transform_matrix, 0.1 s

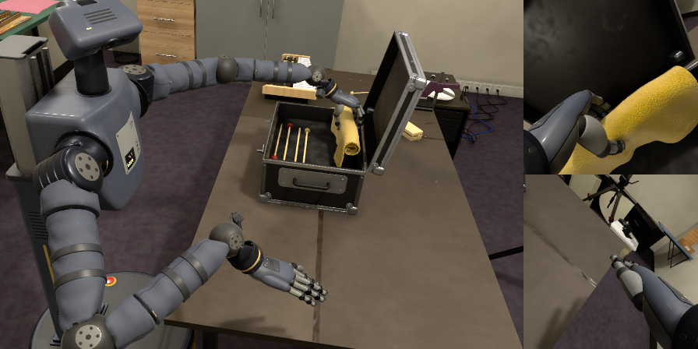R 517 -241 765, 8 1 -100, 99 11 9, 28, tips 55 104 75, 27 140 101, 5 153 102, -18 145 97, -40 123 85. L 740 508 830, 23 -2 -97, -97 6 -23, 47, tips 16 -9 124, 21 -71 126, 4 -70 126, -13 -68 122, -28 -65 110. Base. Camera 477 -980 1608, -2 82 -57, 100 7 6
right matrix: -0.106 0.991 0.085 0.517 0.994 0.106 0.007 -0.241 -0.002 0.085 -0.996 0.765; gripper: 0.028; thumb: 0.055 0.104 0.075; index: 0.027 0.140 0.101; middle: 0.005 0.153 0.102; ring: -0.018 0.145 0.097; little: -0.040 0.123 0.085
left matrix: -0.067 -0.970 0.233 0.740 -0.998 0.064 -0.021 0.508 0.005 -0.234 -0.972 0.830; gripper: 0.047; thumb: 0.016 -0.009 0.124; index: 0.021 -0.071 0.126; middle: 0.004 -0.070 0.126; ring: -0.013 -0.068 0.122; little: -0.028 -0.065 0.110
base: 0.000 0.000 0.000

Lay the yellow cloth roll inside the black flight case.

right matrix: -0.106 0.991 0.085 0.517 0.994 0.106 0.008 -0.241 -0.001 0.085 -0.996 0.766; index: 0.027 0.143 0.097; middle: 0.004 0.153 0.103
left matrix: -0.067 -0.968 0.242 0.739 -0.998 0.064 -0.020 0.510 0.004 -0.243 -0.970 0.799; gripper: 0.032; thumb: 0.016 -0.027 0.123; index: 0.021 -0.061 0.124; middle: 0.004 -0.066 0.124; ring: -0.013 -0.065 0.122
